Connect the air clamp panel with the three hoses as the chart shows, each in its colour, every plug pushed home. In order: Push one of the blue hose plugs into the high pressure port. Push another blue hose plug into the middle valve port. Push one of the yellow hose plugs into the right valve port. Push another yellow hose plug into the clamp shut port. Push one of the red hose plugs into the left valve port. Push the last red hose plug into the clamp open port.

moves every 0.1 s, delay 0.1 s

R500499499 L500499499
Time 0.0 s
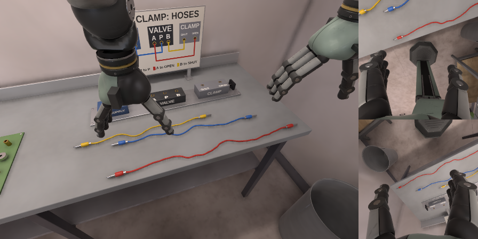C546 R573560328500600499400500509126t500425645i523574647m500574647r477574647e606489261 L476573315500600501600500491126t500576645i523426647m500426647r477426647e405500295

R500497499 L500498499
R499493498e499494502 L499493499e501494501
R499487498e500487502 L499487498e500487501
R499481498e500481502 L500481498e500481501
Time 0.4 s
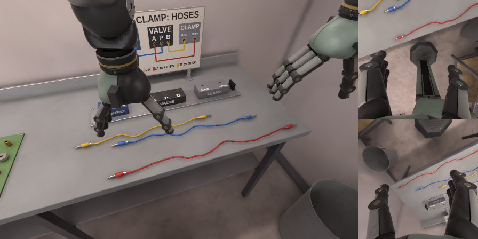C546 R573560328500600499400500509126t500425645i523574647m500574647r477574647e606489261 L476573314500600500600500491126t500576645i523426647m500426647r477426647e405500294

R500477498e498479502 L500477498e501479501
R500472499e495476501 L500472499e502477499
R500475499e496478501 L499475499e501479499
R499479499e498480502 L499479499e501480501
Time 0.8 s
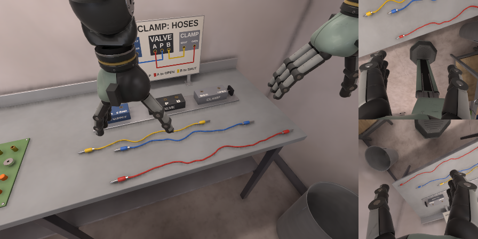C546 R573558328500600499400500509126t500425645i523574647m500574647r477574647e605488261 L476571315500600500600500491126t500576645i523426647m500426647r477426647e405499294

R499480499e499481503 L500480499e501481501
R500480499e499480502 L500480499e501481502
R500480499e499480502 L500481499e501481501
R499480499e499481502 L500480498e501481501
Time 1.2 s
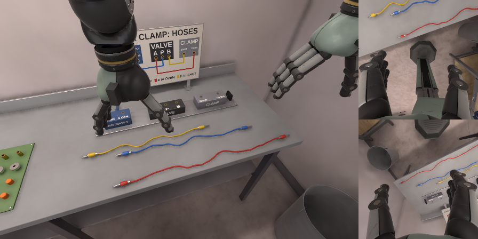C546 R573558328500600499400500509126t500425645i523574647m500574647r477574647e605488261 L476572315500600500600500491126t500576645i523426647m500426647r477426647e405500294

R499479498e499481502 L500479498e501480501
R500480498e499481502 L499480499e501481501
R500481499e499481502 L499481499e501482501
R499480499e499481502 L500481499e501481501
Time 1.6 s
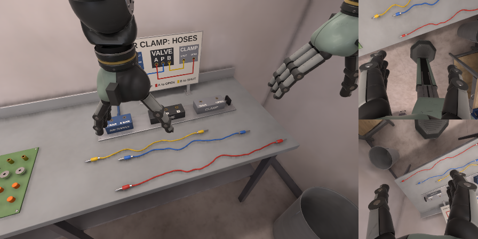C546 R573558328500600499400500509126t500425645i523574647m500574647r477574647e605488261 L476572315500600500600500491126t500576645i523426647m500426647r477426647e405500294

R499480499e499481502 L500481499e501481501
R500480499e499481502 L500480498e501481501
R500483498e500482503 L499482498e500482502
R500488498e503485503 L499488498e500485503
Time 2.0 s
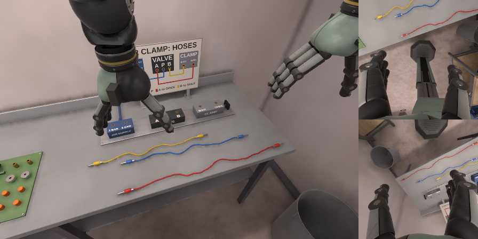C546 R573559328500600499400500509126t500425645i523574647m500574647r477574647e606488261 L476572314500600500600500491126t500576645i523426647m500426647r477426647e405500294

R499494499 L500494499
R499498499
hold
hold
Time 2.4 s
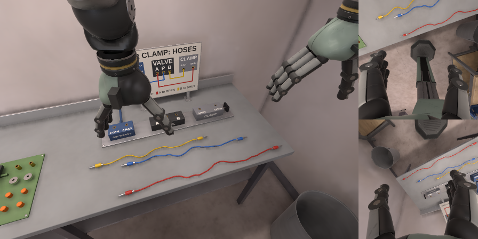C546 R573560328500600499400500509126t500425645i523574647m500574647r477574647e606489261 L476573315500600500600500491126t500576645i523426647m500426647r477426647e405500294

hold
hold
R500499498 B504497507
B512490521
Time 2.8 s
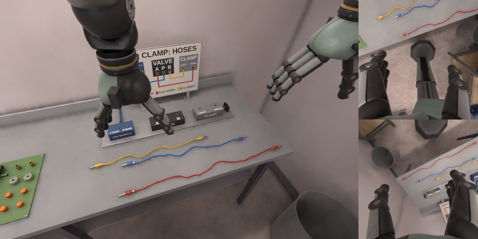C546 R573560328500600500400500509126t500425645i523574647m500574647r477574647e606489262 L476573315500600501600500491126t500576645i523426647m500426647r477426647e405500295

B522482537
B531476550
B537472560
B541469567
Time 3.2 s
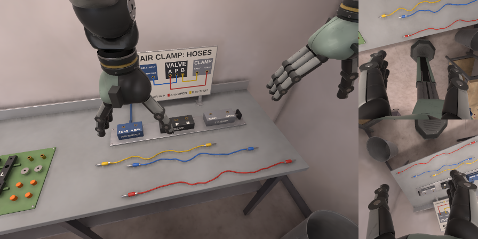C546 R574560329500600500400500509126t500425645i523574647m500574647r477574647e606489263 L476573315500600501600500491126t500576645i523426647m500426647r477426647e405500296

B540470566
B539472563
B533476555
B525481543
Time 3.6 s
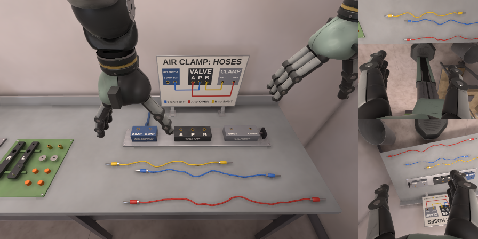C546 R573560328500600499400500509126t500425645i523574647m500574647r477574647e605489260 L476573314500600500600500491126t500576645i523426647m500426647r477426647e404500293

B516487528
B507494512
hold
hold
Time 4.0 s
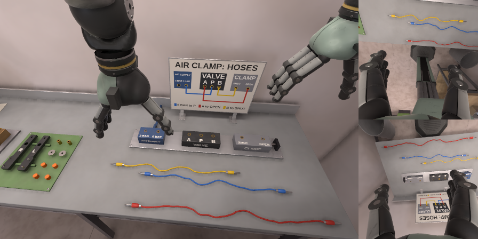C546 R573560327500600499400500509126t500425645i523574647m500574647r477574647e606489260 L476573314500600500600500491126t500576645i523426647m500426647r477426647e404500293

hold
hold
hold
hold
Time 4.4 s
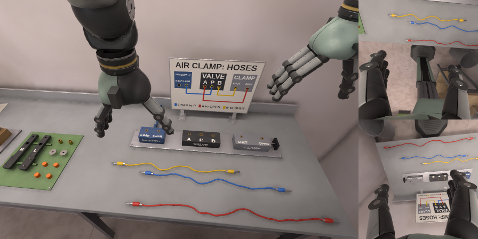C546 R573560328500600499400500509126t500425645i523574647m500574647r477574647e606489262 L476573315500600500600500491126t500576645i523426647m500426647r477426647e405500295

hold
hold
hold
R499499498
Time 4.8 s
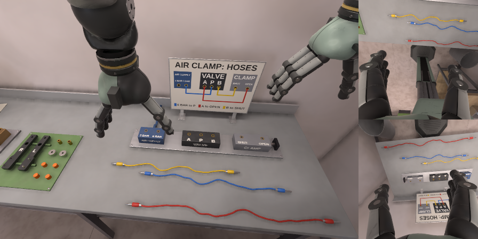C546 R573560328500600499400500509126t500425645i523574647m500574647r477574647e606489261 L476573314500600500600500491126t500576645i523426647m500426647r477426647e405500294

Ri500505498r500505498
Ri500514493r500514493
Ri500523487r500523487
hold
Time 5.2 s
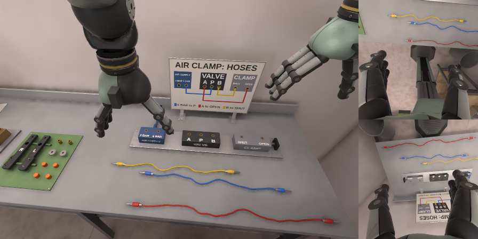C546 R573560328500600499400500509126t500425645i523586641m500574647r477586641e606489261 L476573315500600500600500491126t500576645i523426647m500426647r477426647e405500294

Ri500513491r500513491
Ri500510492r500510492
hold
hold
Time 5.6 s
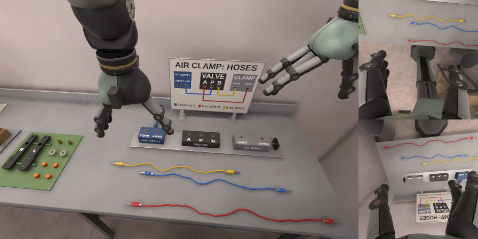C546 R573560328500600499400500509126t500424645i523601630m500574647r477601630e606489261 L476573314500600500600500491126t500576645i523426647m500426647r477426647e405500294

hold
Li500495498r500495498
Li500487494r500487494
Li500477487r500477487
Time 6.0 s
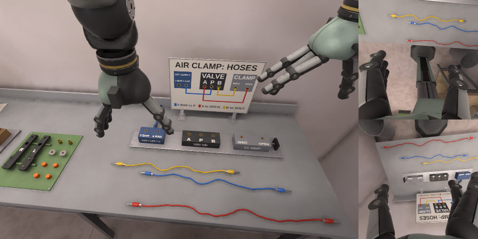C546 R573560328500600499400500509126t500424645i523603629m500574647r477603629e606489261 L476573314500600500600500491126t500576645i523421645m500426647r477421645e405500294

hold
Li500484489r500484489
Li500491492r500491492
hold
